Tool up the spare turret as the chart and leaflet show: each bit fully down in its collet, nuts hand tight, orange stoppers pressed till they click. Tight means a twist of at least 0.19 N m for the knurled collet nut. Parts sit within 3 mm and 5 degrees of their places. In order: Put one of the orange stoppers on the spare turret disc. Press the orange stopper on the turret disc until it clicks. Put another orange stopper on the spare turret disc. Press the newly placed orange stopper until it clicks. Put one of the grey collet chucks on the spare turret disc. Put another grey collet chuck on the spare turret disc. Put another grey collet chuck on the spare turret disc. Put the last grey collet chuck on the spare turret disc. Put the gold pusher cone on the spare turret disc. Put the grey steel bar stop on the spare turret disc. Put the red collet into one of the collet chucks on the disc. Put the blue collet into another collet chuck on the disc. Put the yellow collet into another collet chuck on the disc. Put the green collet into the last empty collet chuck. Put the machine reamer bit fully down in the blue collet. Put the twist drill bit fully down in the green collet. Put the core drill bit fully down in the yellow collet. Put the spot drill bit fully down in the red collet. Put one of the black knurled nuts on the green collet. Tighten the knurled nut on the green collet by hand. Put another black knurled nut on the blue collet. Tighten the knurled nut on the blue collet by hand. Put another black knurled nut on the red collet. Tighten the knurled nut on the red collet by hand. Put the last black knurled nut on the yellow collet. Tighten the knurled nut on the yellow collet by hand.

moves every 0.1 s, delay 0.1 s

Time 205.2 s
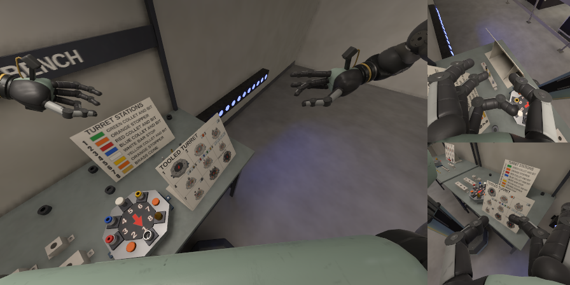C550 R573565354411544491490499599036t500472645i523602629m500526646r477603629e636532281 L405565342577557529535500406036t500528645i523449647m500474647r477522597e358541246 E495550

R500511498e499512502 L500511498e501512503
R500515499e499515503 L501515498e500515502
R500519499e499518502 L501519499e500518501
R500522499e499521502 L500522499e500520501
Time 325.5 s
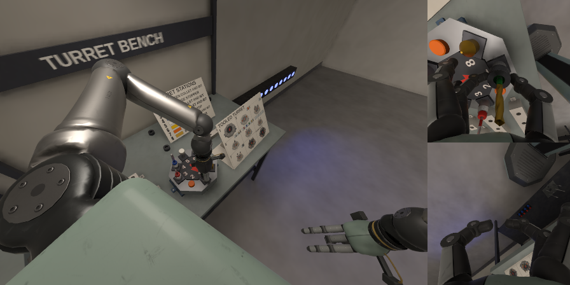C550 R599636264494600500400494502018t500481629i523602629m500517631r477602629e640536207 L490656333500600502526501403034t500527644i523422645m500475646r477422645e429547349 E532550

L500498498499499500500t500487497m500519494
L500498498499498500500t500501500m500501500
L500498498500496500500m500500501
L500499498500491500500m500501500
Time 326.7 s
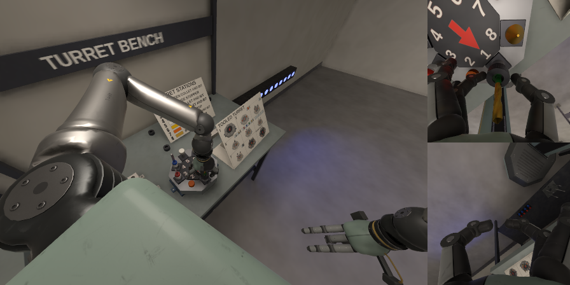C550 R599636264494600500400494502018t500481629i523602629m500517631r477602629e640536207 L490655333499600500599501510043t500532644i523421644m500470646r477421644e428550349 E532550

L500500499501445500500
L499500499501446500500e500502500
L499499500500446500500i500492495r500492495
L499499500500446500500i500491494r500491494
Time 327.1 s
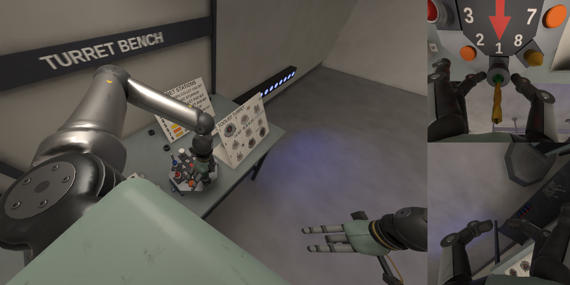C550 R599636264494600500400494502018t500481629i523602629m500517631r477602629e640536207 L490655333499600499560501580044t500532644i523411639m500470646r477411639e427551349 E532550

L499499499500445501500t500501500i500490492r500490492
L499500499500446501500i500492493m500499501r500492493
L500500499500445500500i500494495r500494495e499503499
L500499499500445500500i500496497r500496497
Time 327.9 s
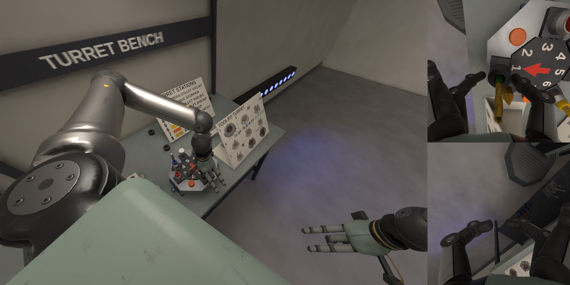C550 R599635264494600500400494502018t500481629i523602629m500518631r477602629e640536207 L490654333500600498416501554046t500532644i523397629m500469647r477397629e424554348 E532550

L500500499501469500500
L499500498500489500500
hold
hold
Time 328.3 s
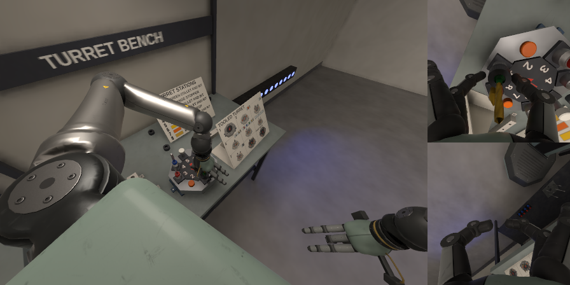C550 R599635264494600500400494502018t500481629i523602629m500517631r477602629e640536207 L490655333501600499404501528046t500532644i523397629m500469647r477397629e424555348 E532550

Lt500499501m500502500
L500499500500502500500t500496501m500505500
L500499500500504500500m500505500
L499499499500509500500t500499500m500506500
L500499499500526500500t500496499m500506499e503495502
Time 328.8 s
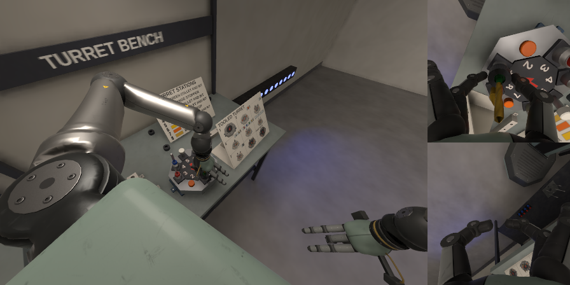C550 R599635264494600500400494502018t500481629i523602629m500518631r477602629e640536207 L490654333501600499405501531041t500531645i523397629m500472647r477397629e424555348 E532550

L500500499500544499500t500485496i500503502m500520493r500503502
L499500499500553499500t500475491i500506505m500533485r500506505
L499500499500554500500t500473490i500506505m500535483r500506505
L499499499500554500500i500506505r500506505e508495502
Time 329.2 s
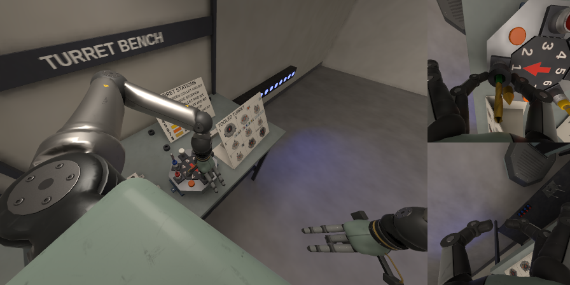C550 R599636264493600500400494502018t500481629i523602629m500517631r477602629e640536207 L490655333501600498437502577035t500528645i523400632m500476646r477400632e424554348 E532550

L500499499500554500500t500475491i500506505m500534485r500506505
L500499500500556500500t500476492i500507505m500533486r500507505
L500499500500554499500t500477492i500507505m500532486r500507505e503496501
L500499500500555499500t500479493i500504503m500531487r500504503
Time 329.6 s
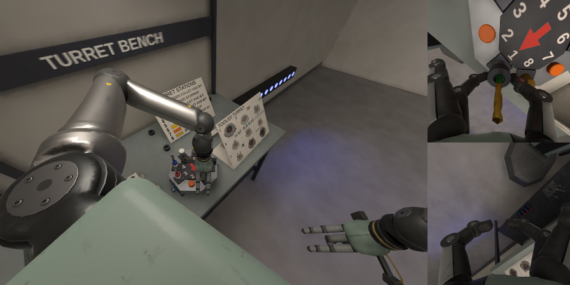C550 R599636264494600500400494502018t500481629i523602629m500517631r477602629e640536207 L490655333499600498524502597034t500527644i523409638m500475646r477409638e427552349 E532550

L500499500500554499500t500480493i500504502m500530487r500504502
L500499500500554500500t500481494i500501501m500529488r500501501e505496502
L500499500500554500500i500501500m500529489r500501500
L500499500500554499500i500502501r500502501e504495502
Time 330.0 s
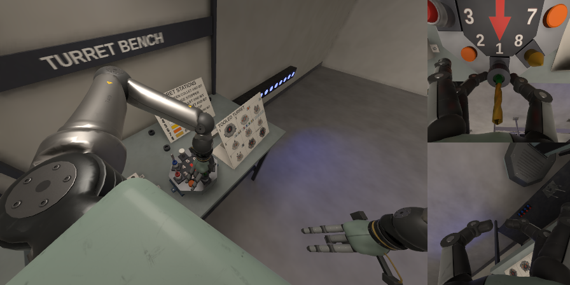C550 R599636264494600500400494502018t500481629i523602629m500517631r477602629e640536207 L490655333498600499587502549034t500527644i523412641m500475646r477412641e428551349 E532550

L500499500500554499500
L500499500500554499500t500482494i500504502m500528489r500504502
L500499500500555499500e500496500
L500499500500554499500
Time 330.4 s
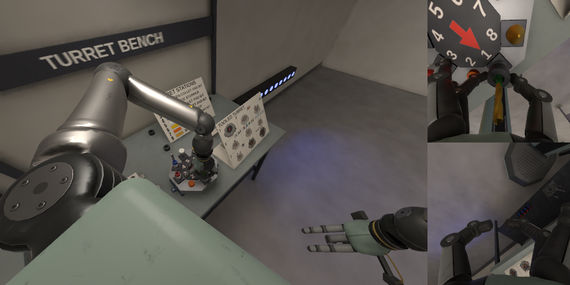C550 R599636264494600500400494502018t500481629i523602629m500517631r477602629e640536207 L490655333498600500595502470034t500527644i523416643m500475646r477416643e429548350 E532550

L500499500500555499500t500483495i500503501r500503501e500496500
L500499500500554499500
L501500499500551499500i500503501r500503501e500496500
L501499499500533499500i500503501m500527490r500503501
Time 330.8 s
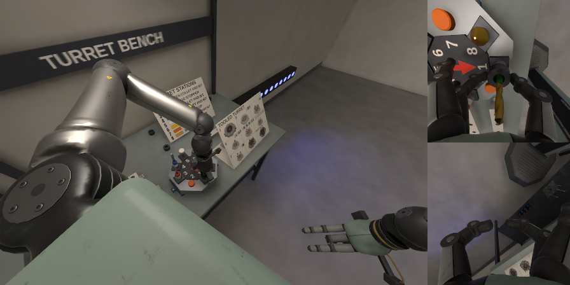C550 R599636264494600500400494502018t500481629i523602629m500517631r477602629e640536207 L490655333499600501552501415034t500527645i523419644m500475646r477419644e429547349 E532550

hold
hold
hold
Lt500491498m500514496
L501499499500498500500t500500499m500501500
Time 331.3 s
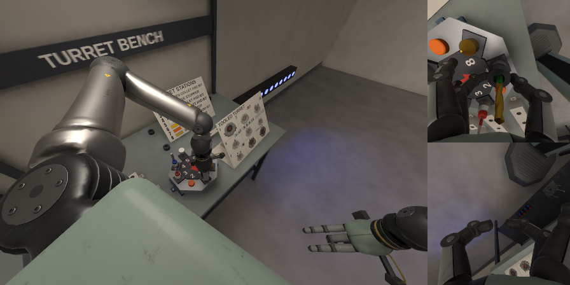C550 R599635264494600500400494502018t500481629i523602629m500517631r477602629e640535207 L490654333500600501526501403035t500528645i523422645m500475646r477422645e428545349 E532550

L501499499500496500500t500501500m500499500
L501500499500491500500
L500500499500473500500t500501500
L499499499500455500500m500500499
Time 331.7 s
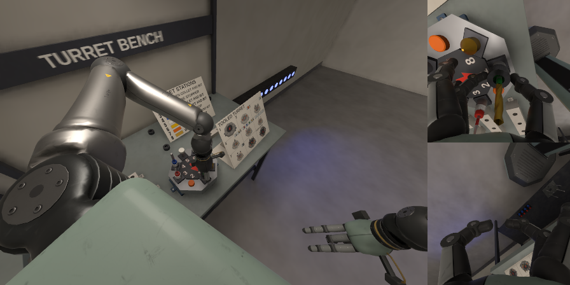C550 R599635264494600500400494502018t500481629i523602629m500517631r477602629e640535207 L490654333500600501545501410039t500530645i523422645m500473647r477422645e429546349 E532550

L498499499500447500500t500504500m500497500
L499500498500445500500t500503500e501502500
L499500499500446500500t500502500
L500499500500445500500i500495498r500495498
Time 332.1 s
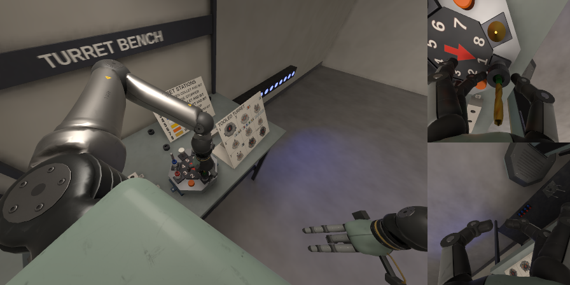C550 R599635264494600500400494502018t500481629i523602629m500517631r477602629e640535207 L490654333499600501595501469044t500532645i523422645m500470647r477422645e428547349 E532550

L500499499500445500500i500487493m500499500r500487493
L499500499500445501500i500486492r500486492e502503501
L499500499500446501500i500487491r500487491
L500499499501446500500i500489492r500489492
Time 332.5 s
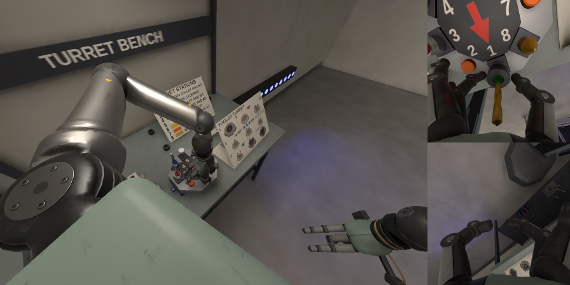C550 R599635264494600500400494502018t500481629i523602629m500518631r477602629e640536207 L490655333499600499587502549045t500532645i523408637m500469647r477408637e427550349 E532550

L499500499501446500500i500492494r500492494e499503500
L499499499500446500500
L500499499500445500500i500496497r500496497
L500499499500446501500
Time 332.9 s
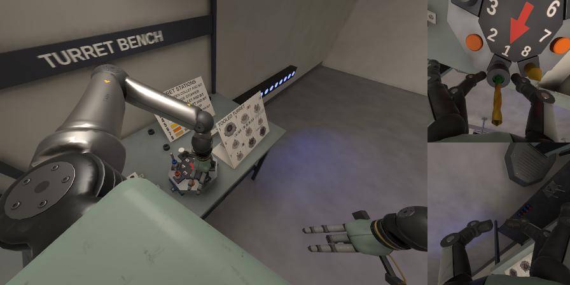C550 R599635264494600500400494502018t500481629i523602629m500517631r477602629e640535207 L490654333499600499523501597045t500532645i523400631m500469647r477400631e426551349 E532550

L499500500500445501500i500497498r500497498e499503500
L499500499500445500500
L499499499500445500500
L499499499500445500500e497502499
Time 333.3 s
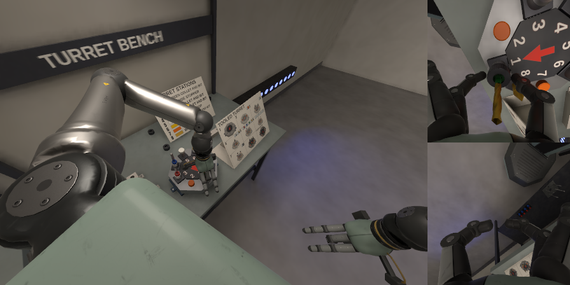C550 R599635264494600500400494502018t500481629i523602629m500517631r477602629e640535207 L490654333500600498453502588045t500532645i523397629m500469647r477397629e425552348 E532550

L499499499500447500500
L500499499500449500500
L500500499500469500500
L499500500500488500500
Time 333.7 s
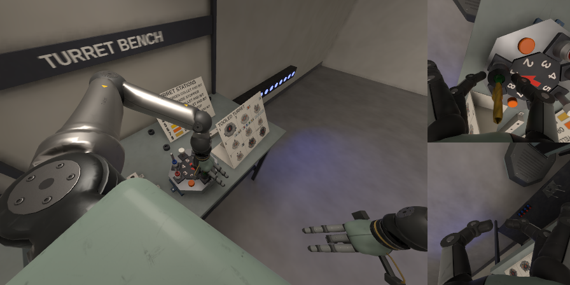C550 R599635264494600500400494502018t500481629i523602629m500517631r477602629e640535207 L490654333501600498406502533045t500532645i523397629m500469647r477397629e423554348 E532550

L499499500
hold
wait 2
Lt500497500m500503500
L500499499500501500500t500493500m500507500
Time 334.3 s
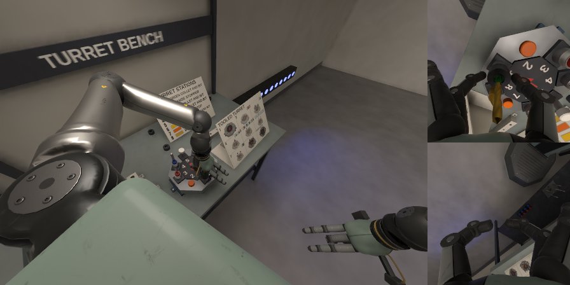C550 R599635264494600500400494502018t500481629i523602629m500517631r477602629e640535207 L490654333501600498404502529045t500532645i523397629m500469647r477397629e423554347 E532550

Lt500490500m500510500
L500500499501502500500t500496499i500501501m500506499r500501501
L500500499501504500500t500484495i500503503m500523491r500503503
L500500499500509500500t500472488i500506505m500540479r500506505
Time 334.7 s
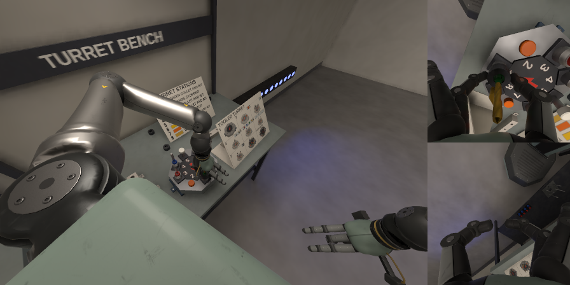C550 R599635264494600500400494502018t500481629i523602629m500517631r477602629e640535207 L490654333501600499405501532036t500529645i523398629m500474647r477398629e423554347 E532550

L499500499500526500500t500467484i500508506m500545473r500508506e504497501
L499499499500544500500t500468485i500506505r500506505
L500499499500553500500t500466485i500506505m500547473r500506505
L500499499500555500500i500507505r500507505e506496502
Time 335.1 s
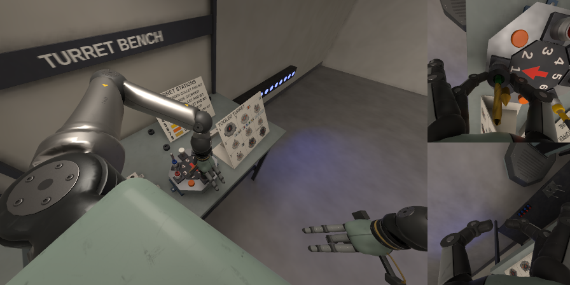C550 R599635264494600500400494502018t500481629i523602629m500517631r477602629e640535206 L490654333500600499429501571033t500527644i523405636m500475646r477405636e424553348 E532550

L500499499500555500500i500505504r500505504
L500499499500554500500
L500499499500555500500i500503502r500503502e505494503
L500499499500555499500
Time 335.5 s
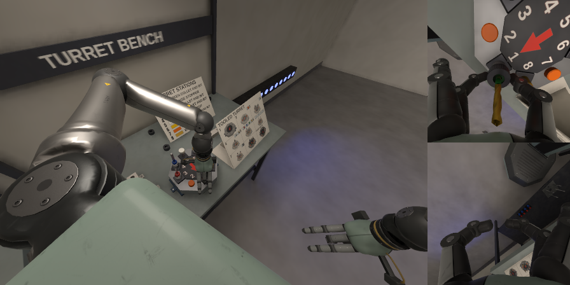C550 R599635264494600500400494502018t500481629i523602629m500517631r477602629e640535207 L490655333499600499504501600033t500526644i523411640m500475646r477411640e426553348 E532550

L500499499500554499500
L500499499500555500500
L500499499500555500500e505496502
L500499499500554500500
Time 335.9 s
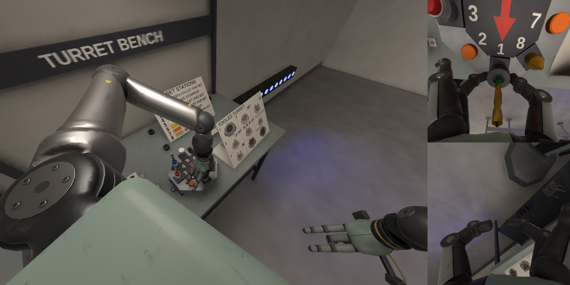C550 R599635264494600500400494502018t500481629i523602629m500518631r477602629e640535206 L490654333499600499582502557033t500526644i523413641m500475646r477413641e428550349 E532550

L500499499500553499500e503495501
L499499499500554499500
L500499499500555499500
L500500500500554500500e503496501
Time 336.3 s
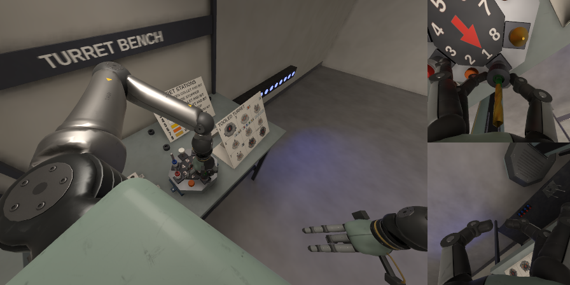C550 R599635264494600500400494502018t500481629i523602629m500517631r477602629e640535207 L490654333499600500598501479033t500526644i523413641m500475646r477413641e428549349 E532550

L500500500500554500500
L500499500500554499500
L500500500500553499500e501494500
L500500500500550499500
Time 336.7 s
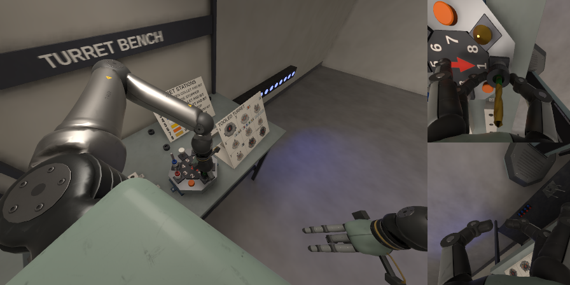C550 R599635264494600500400494502018t500481629i523602629m500517631r477602629e640535207 L490654333500600501552501415033t500526644i523413641m500475646r477413641e429546349 E532550

L500499500500532500500
hold
hold
L500500499500500499500
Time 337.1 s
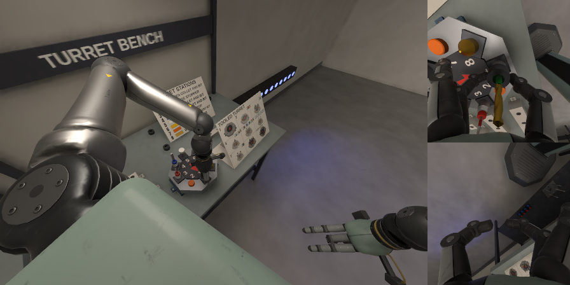C550 R599635264494600500400494502018t500481629i523602629m500518631r477602629e640535207 L490654333500600501526501403033t500526644i523413641m500475646r477413641e429546350 E532550

hold
hold
L500499500499499500500t500475490m500538482
Lt500491497m500514496
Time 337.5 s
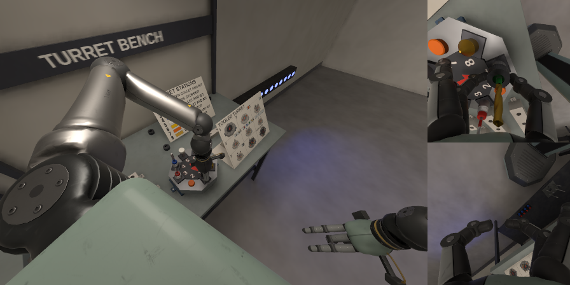C550 R599635264494600500400494502018t500481629i523602629m500517631r477602629e640535207 L490654333500600502526501403033t500526644i523413641m500475646r477413641e429546349 E532550

L500500500500499500500t500501500m500500501
L500500499500498500500
L500500499500496500500m500499500
L500500499500491500500t500500499
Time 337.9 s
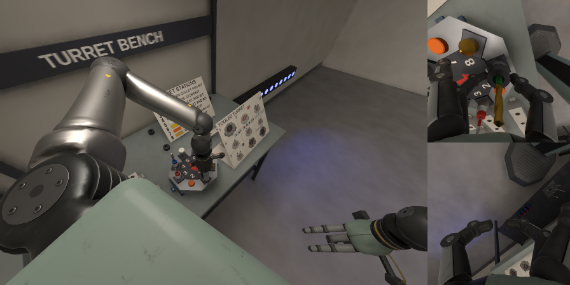C550 R599635264494600500400494502018t500481629i523602629m500517631r477602629e640535207 L490654333500600501528501404038t500528644i523413641m500473647r477413641e429546349 E532550

L500500499500473500500t500502500m500498499
L499499499500455500500t500503500m500497499
L498499499500447500500t500503500e501503500
L499499499500446500500t500502500i500499499r500499499
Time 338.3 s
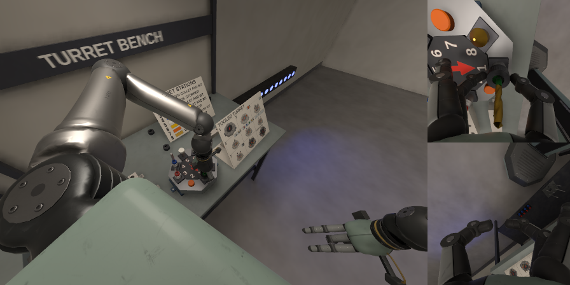C550 R599635264494600500400494502018t500481629i523602629m500517631r477602629e640535207 L490654333500600501570501428042t500530644i523413641m500470646r477413641e428547349 E532550

L500499499500446500500i500492494m500499500r500492494
L500500499500445501500i500488491m500500501r500488491
L499500499500445501500t500501501m500500501e503503500
L499500499500445500500i500492493r500492493
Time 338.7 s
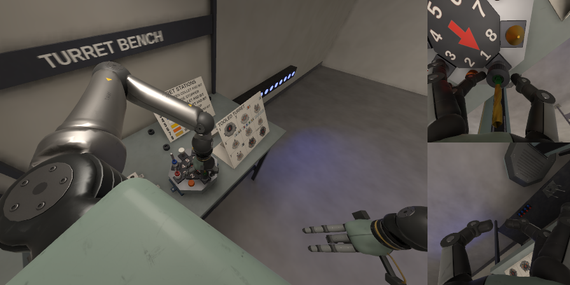C550 R599635264494600500400494502018t500481629i523602629m500517631r477602629e640535207 L490654333499600500600501501045t500532644i523405635m500469646r477405635e428549349 E532550

L500499500501446500500i500495496r500495496
L500499499501446501500i500496497r500496497
L499499499500446501500e500502501
L499500499500446500500
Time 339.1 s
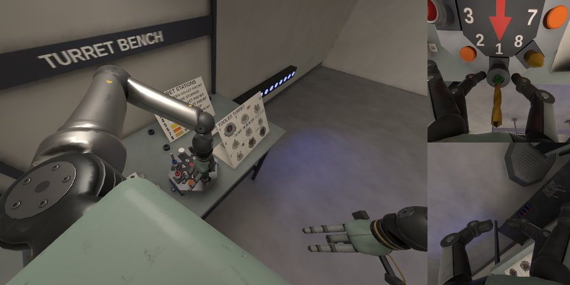C550 R599635264494600500400494502018t500481629i523602629m500517631r477602629e640535207 L490654333499600499559502581046t500533645i523397629m500469647r477397629e427551349 E532550

L500500499500446500500
L500499499500446500500e498504499
L499499499500445500500
L499499499500445500500
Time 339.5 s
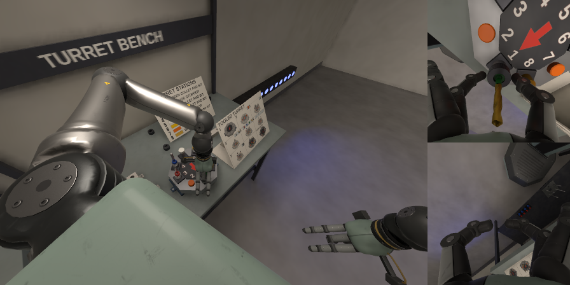C550 R599635264494600500400494502018t500481629i523602629m500517631r477602629e640535206 L490654333500600498493502600046t500533645i523397629m500469647r477397629e426552349 E532550

L499500499500445501500e499502500
L499500499500446501500
L500499500501445500500
L499499499500449500500
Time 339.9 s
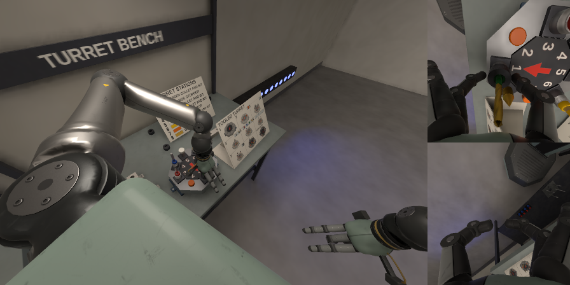C550 R599635264494600500400494502018t500481629i523602629m500518631r477602629e640535207 L490654333501600498422502562046t500533645i523397629m500469647r477397629e424553348 E532550

L499499499500468500500
hold
hold
L500499499500500500500
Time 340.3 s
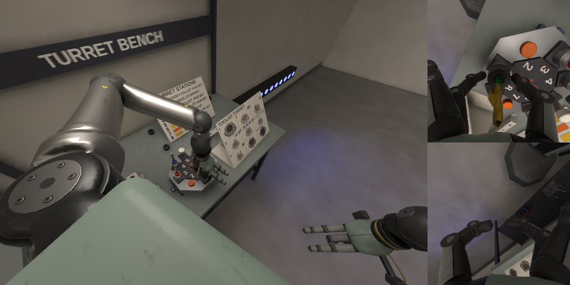C550 R599635264494600500400494502018t500481629i523602629m500517631r477602629e640535207 L490654333501600499404501528046t500533645i523397629m500469647r477397629e423555347 E532550

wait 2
Lt500498500m500502500
L500500499500501500500t500494500m500505500
Lt500491500m500509500
L499499499500502500500t500499500m500505500e502496501
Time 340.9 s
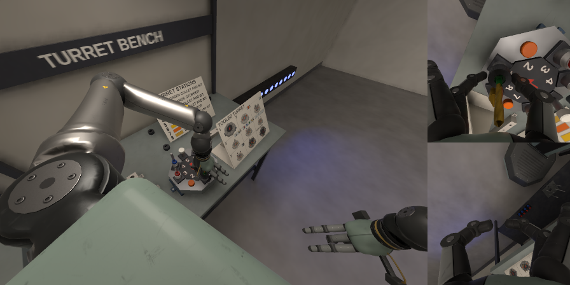C550 R599635264494600500400494502018t500481629i523602629m500518631r477602629e640535207 L490654333501600499404501529040t500530645i523397629m500472647r477397629e423555348 E532550

L500499499500504500500m500502500
L500500499500508500500t500486496i500501501m500520493r500501501
L500500499500520500500t500472490i500504504m500537483r500504504
L499499500500533499500t500463483i500507506m500547471r500507506
